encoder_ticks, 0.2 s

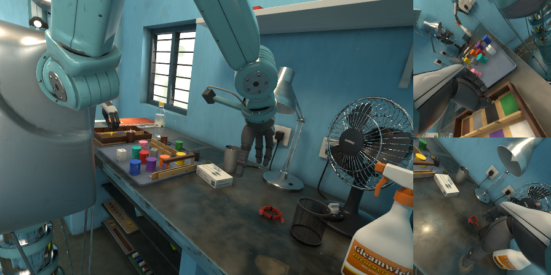R joints 24 147 -57 127 -1 15 118, 302 -500 206, 0 0 -100, 100 0 0, 96, tips 15 -12 123, 21 106 124, 4 106 125. L joints 55 72 -52 98 115 -68 -75, 438 328 87, 13 -6 -99, -5 100 -7, 15, tips 15 -32 124, 21 -62 125, 4 -62 125. Torso joints 329. Base. Camera -135 -672 376, 79 56 -25, 60 -79 13
2317,3718,1404,3489,2040,2223,3391,96,15,-12,123,21,106,124,4,106,125,2669,2873,1453,3163,3354,1273,1192,15,15,-32,124,21,-62,125,4,-62,125,329,0,0,2048

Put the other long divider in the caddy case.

2317,3718,1403,3489,2040,2223,3391,96,15,-12,123,21,106,124,4,106,125,2685,2841,1438,3215,3262,1354,1379,16,15,-31,124,21,-62,125,4,-62,125,329,0,0,2048
